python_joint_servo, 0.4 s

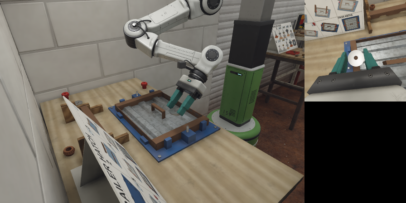R joints 16 76 -128 135 17 -105 -51, 700 234 136, 72 0 -70, 0 -100 0, 49. Torso joints 521. Base. Camera 1095 696 493, -47 -74 -48, -83 55 -4
arm.servo_j([0.278, 1.326, -2.229, 2.360, 0.298, -1.839, -0.895])
arm.gripper.move(0.049)
torso.move(0.521)
base.move(0.000, 0.000, 0.000)

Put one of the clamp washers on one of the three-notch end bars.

arm.servo_j([0.137, 1.235, -2.253, 2.234, 0.282, -1.856, -0.828])
arm.gripper.move(0.039)
torso.move(0.520)
